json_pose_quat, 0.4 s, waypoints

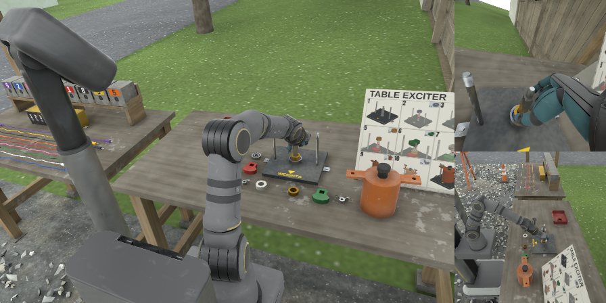R 602 -26 903, 28 37 -89, 81 -59 0, 29, tips 13 11 104, 13 68 105, 6 36 62. Base. Camera -334 -270 1532, 73 41 -54, 41 -90 -13
{"arm": {"position": [0.602, -0.026, 0.903], "rotation": [0.106, -0.866, -0.440, -0.213], "gripper": 0.029, "thumb": [0.013, 0.011, 0.104], "index": [0.013, 0.068, 0.105], "middle": [0.006, 0.036, 0.062]}, "base": [0.000, 0.000, 0.000]}

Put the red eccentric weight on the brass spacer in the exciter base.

{"arm": {"position": [0.571, -0.021, 0.967], "rotation": [0.114, -0.847, -0.478, -0.204], "thumb": [0.013, 0.010, 0.104], "middle": [0.006, 0.036, 0.061]}}
